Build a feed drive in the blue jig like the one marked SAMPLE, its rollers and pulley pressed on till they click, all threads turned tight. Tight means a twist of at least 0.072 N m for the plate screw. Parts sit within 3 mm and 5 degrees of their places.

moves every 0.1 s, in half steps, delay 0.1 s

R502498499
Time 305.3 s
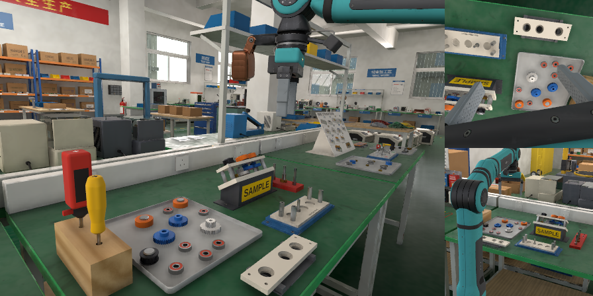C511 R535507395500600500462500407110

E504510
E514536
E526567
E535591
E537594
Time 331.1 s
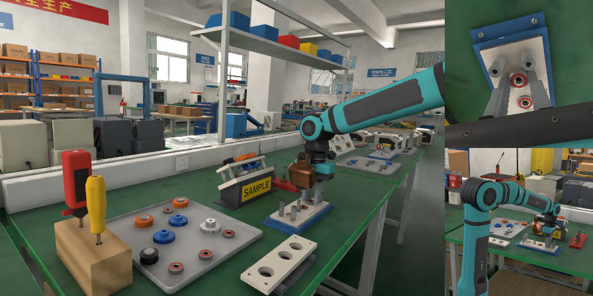C511 R572578445500600500574500433028

hold
R501498499
hold
hold
R501498499500500500510
R501498499500500500508
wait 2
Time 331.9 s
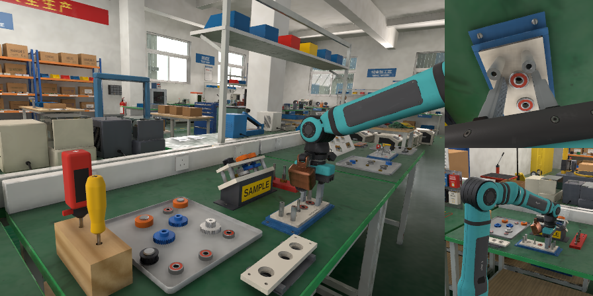C511 R572578445500600500574500433036

R500486497
R500464497
R500436497
R497412497
R485414489500500500507
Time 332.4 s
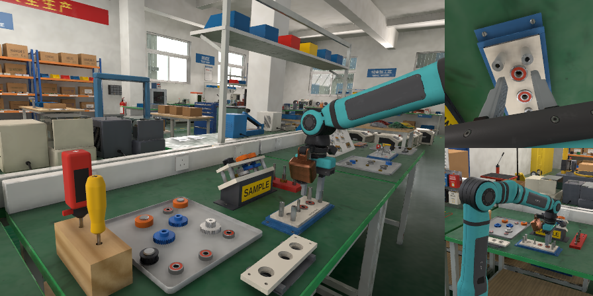C511 R572569444500600500574500433036

R461436478
R435464464
R410482455
R393488451
R386490452
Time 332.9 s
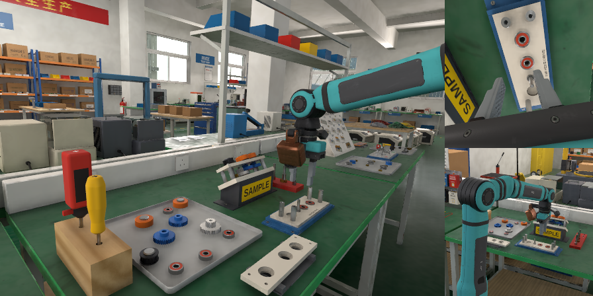C511 R554559436500600500574500433043

R385492456
R384492459
R383494463
R381496467
R379502474
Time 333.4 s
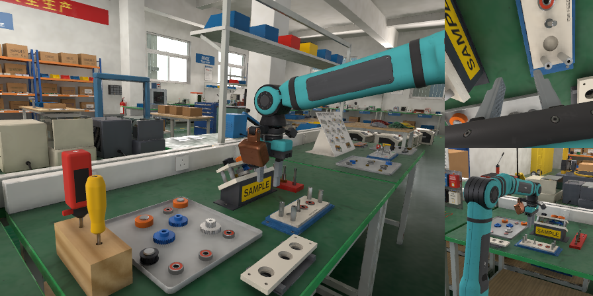C511 R529558428501600500574500433043

R381510479
R379520483
R380524487
R381526492
R381526497
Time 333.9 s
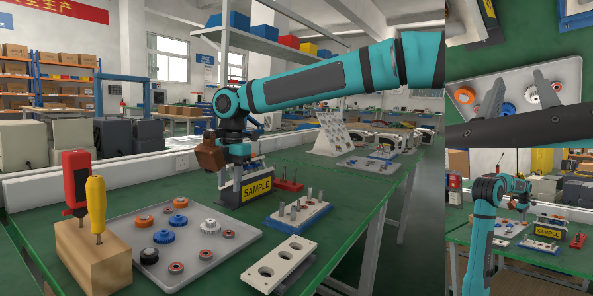C511 R501563425501600500574499433043

R381526500
R379526504
R383526509
R386526512
R403522512
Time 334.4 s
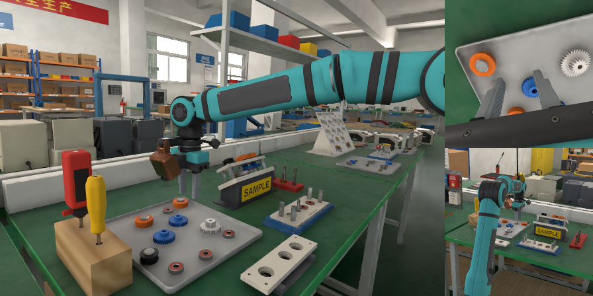C511 R471570427501600500574499433043

R430514509
R459506505
hold
hold
hold
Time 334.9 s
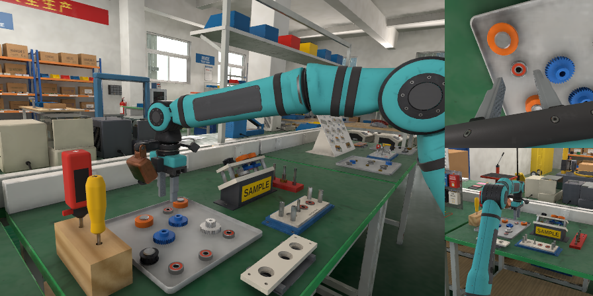C511 R463572428500600500574500433043

hold
R501514499
R503530500
R503542500
R501540499
R501528499
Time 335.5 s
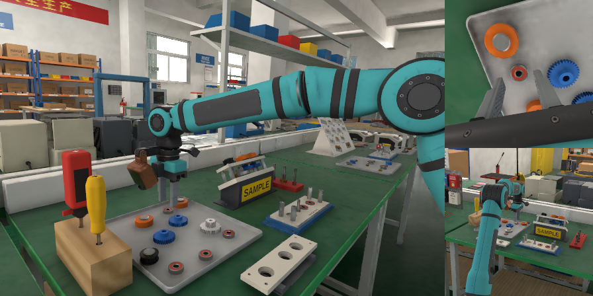C511 R464579428500600500574500433043

R501516499
hold
hold
hold
R501498499500500500460
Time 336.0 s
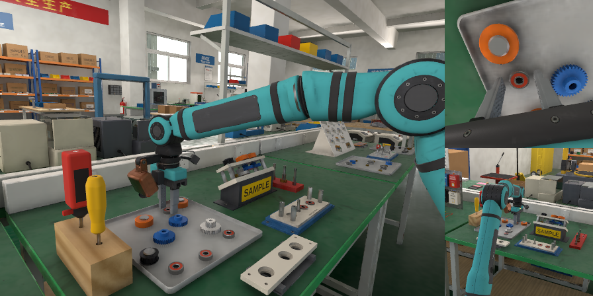C511 R464581428500600500574500433043

R501498499500500500460
R501498499500500500469
hold
R500486497
R500464497
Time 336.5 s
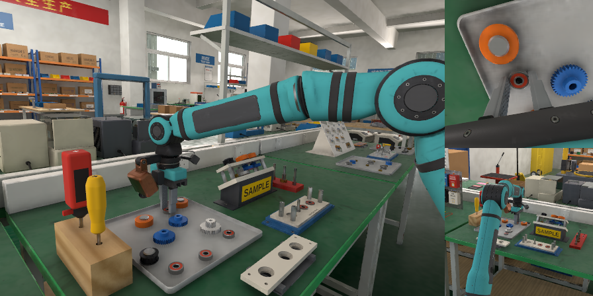C511 R464581428500600500574500433028

R506442497
R517428498
R540434496
R571452495
R598470492
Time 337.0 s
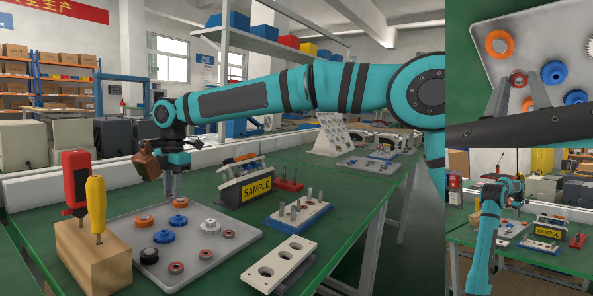C511 R472567428500600500574500433028

R614478491
R621482490
R621482490
R621482490
R621482490
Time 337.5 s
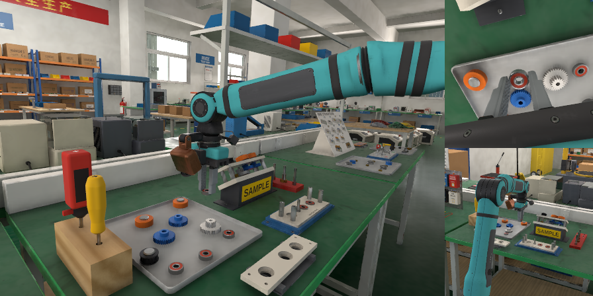C511 R500564426500600500574500433028

R622482489
R621482490
R621482490
R621484490
R621488490
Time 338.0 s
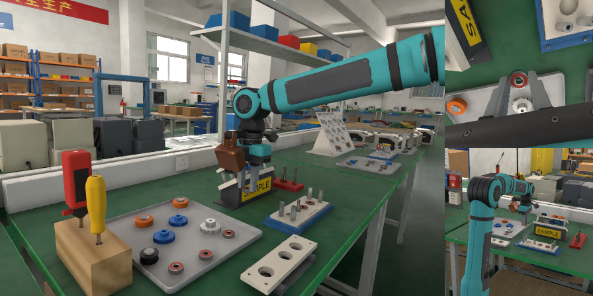C511 R528560424499600500574500433028

R621496490
R614510491
R600526491
R574538492
R544540495
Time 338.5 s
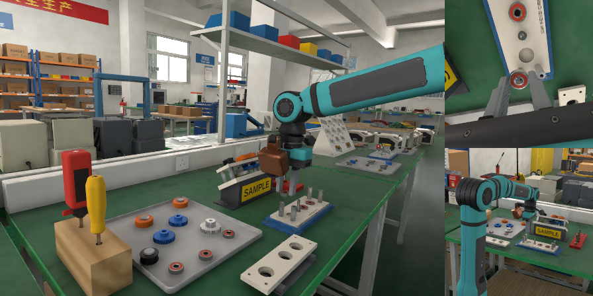C511 R550566422500600500574500433028

R520532498
hold
hold
hold
R503516497
R503536497
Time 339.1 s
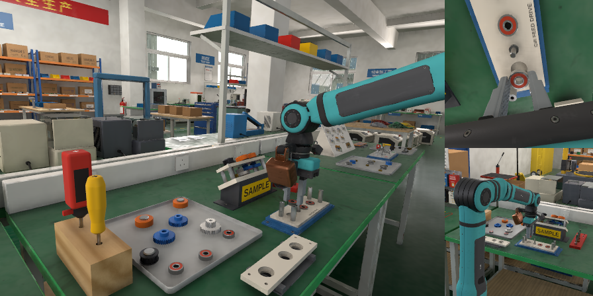C511 R552570422500600500574500433028

R503544497
R501536499
R501524499
R501516499
R500508497
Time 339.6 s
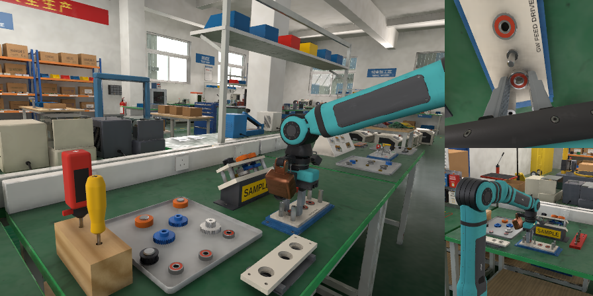C511 R552577422500600500574500433029

hold
hold
hold
hold
R501498499500500500510
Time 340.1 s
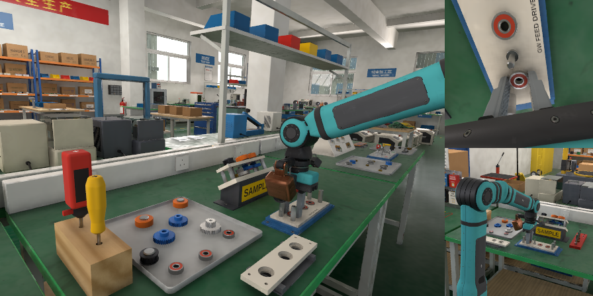C511 R552578422500600500574500433029

R501496499500500500508
hold
hold
hold
R500498497
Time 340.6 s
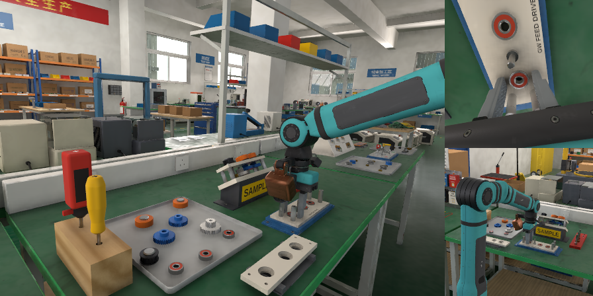C511 R552578422500600500574500433037

hold
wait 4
R501474499
R501448499
R497418497
R489408494500500500503
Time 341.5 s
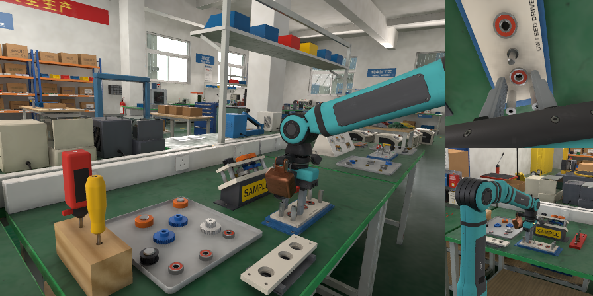C511 R552570422500600500574500433037

R464426487
R437454479
R407480471
R390496465
R382508462
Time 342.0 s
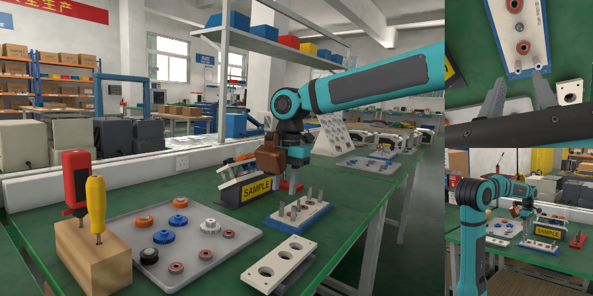C511 R536560417500600500574499433040

R382518462
R381524462
R382528462
R384530462
R390528465
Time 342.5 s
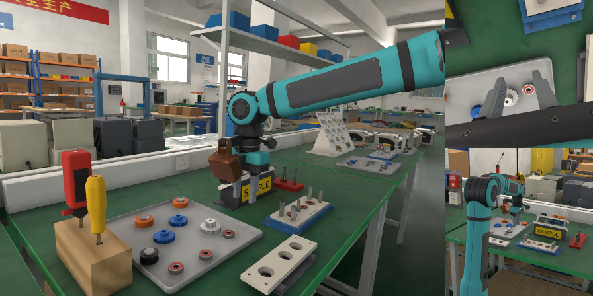C511 R508566409501600500574499433040

R415524472
R441516480
R471506489
hold
hold
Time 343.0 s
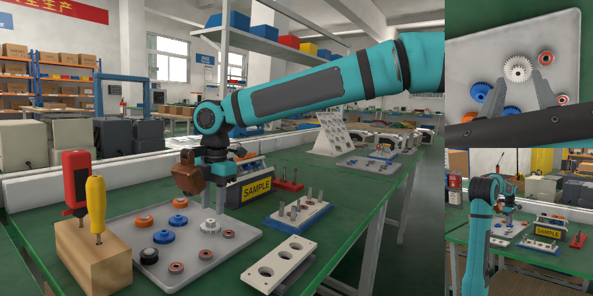C511 R495570405500600500574499433040

hold
hold
hold
R501514501
R501530501
R501542501
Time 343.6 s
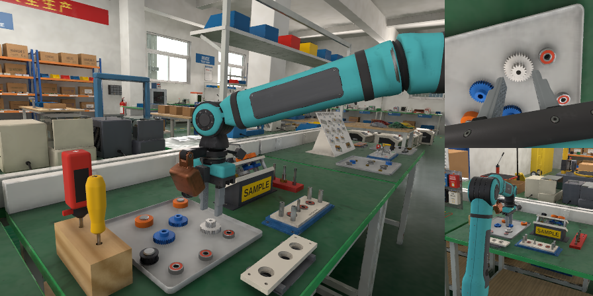C511 R495572405500600499574500433040

R501538499
R501526499
R501516499
hold
hold
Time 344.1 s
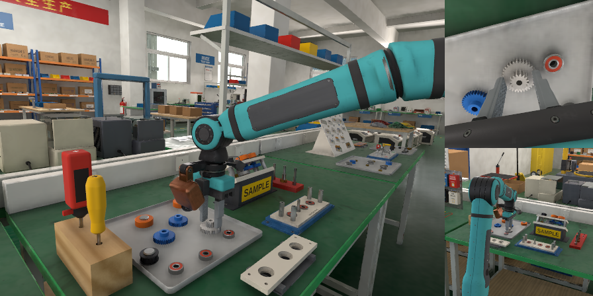C511 R495579405500600499574500433040

hold
R501498499501500501460
hold
hold
R501496499
R501484499
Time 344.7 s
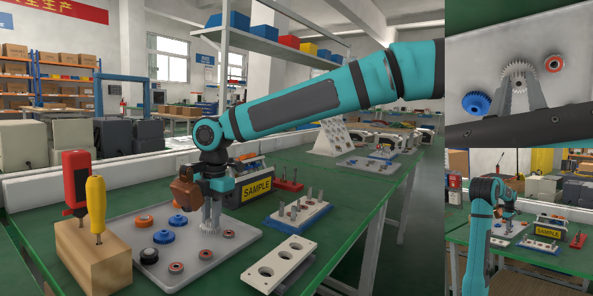C511 R495579405500600500574500433021

R503462500
R515442505
R536436513
R565440522
R589450533
